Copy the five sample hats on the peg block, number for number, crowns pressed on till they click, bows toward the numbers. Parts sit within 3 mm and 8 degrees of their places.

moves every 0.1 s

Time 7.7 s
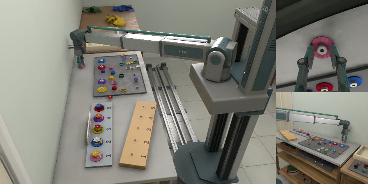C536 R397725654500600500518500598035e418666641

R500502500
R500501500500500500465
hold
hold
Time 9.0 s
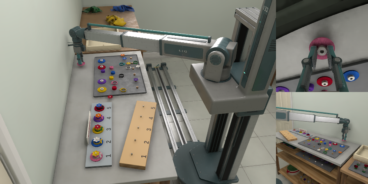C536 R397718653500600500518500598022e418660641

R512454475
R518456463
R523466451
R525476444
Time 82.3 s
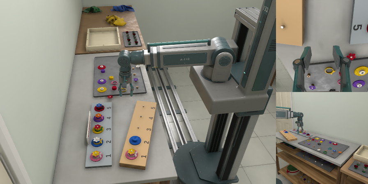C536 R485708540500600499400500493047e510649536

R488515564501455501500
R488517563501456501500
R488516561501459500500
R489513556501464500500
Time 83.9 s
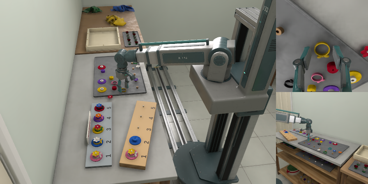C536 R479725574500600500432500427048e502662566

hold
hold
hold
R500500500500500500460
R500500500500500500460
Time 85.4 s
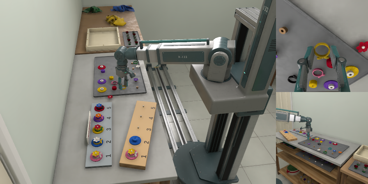C536 R479717572500600500428500430035e502658565

R506462465500529500500
R509468451500538500500
R512478440500544500500
R513487435499546500500
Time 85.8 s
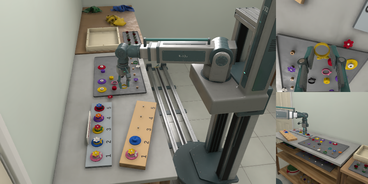C536 R482707555500600501405500468035e506648552

R513494433499546500500
R512498432499546500500
R512500432499546500500
R513501432499546500500
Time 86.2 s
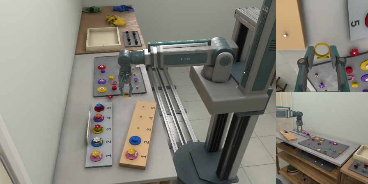C536 R486706532500600501403500523035e510647534

R513500432499547500500
R513500432499547500500
R512500432499547500500
R512501432499546500500
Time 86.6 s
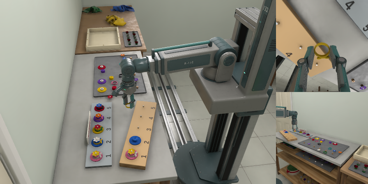C536 R490706508500600501430499571035e514647515

R512501432499546500500
R513500432499546500500
R513500432499547500500
R512500433499546500500
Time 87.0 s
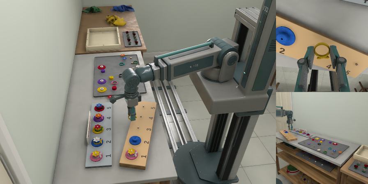C536 R494706485500600501478499597035e517647496

R511500435499542500500
R510500440499536500500
R509500450499528500500
R507501462499520500500
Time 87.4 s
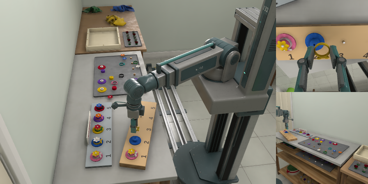C536 R498706465500600501519499598035e519647479

R504501477499511499500
hold
hold
hold
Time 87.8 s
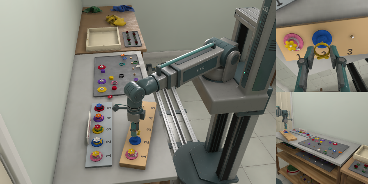C536 R498706461500600500525500597035e519647474

R500509500
R500519500
R500523500
R500521500
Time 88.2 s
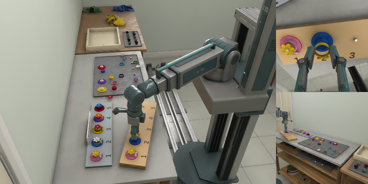C536 R498712461500600500525500597035e519651474

R500515500
R500512500
R500511500
R500512500
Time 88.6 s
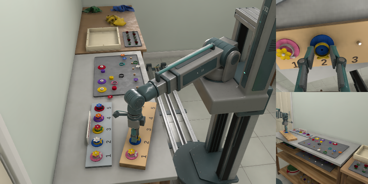C536 R498716461500600500525500597035e519655474

R500511500
R500509500
R500505500
hold
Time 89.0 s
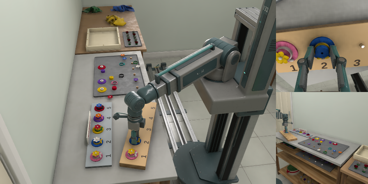C536 R498719461500600500525500597035e519658474

hold
R500501500500500500510
hold
hold
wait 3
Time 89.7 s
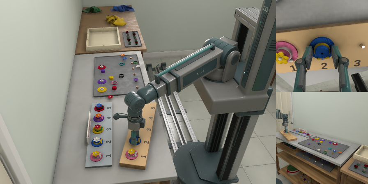C536 R498719461500600500525500597045e519658474

hold
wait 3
R500489500
R500479502
R500472515
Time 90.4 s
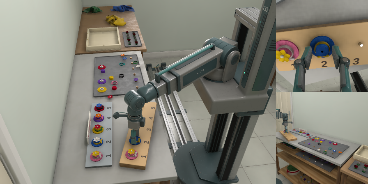C536 R498716461500600500525500597045e519656474

R500474531
R500479548
R500486559
R497492564
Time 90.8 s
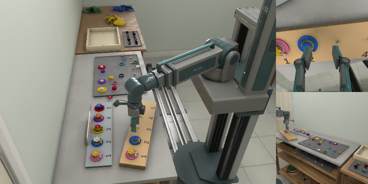C536 R498708475500600499525501597045e520649486

R492497566501501500500
R486499565
R482500565
R482500565
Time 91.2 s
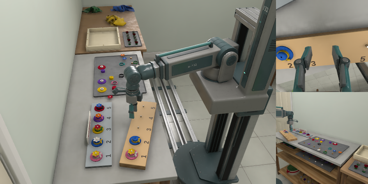C536 R495707497501600499526500597045e518648505

R483500566
R487500566
R490501567
R494501567
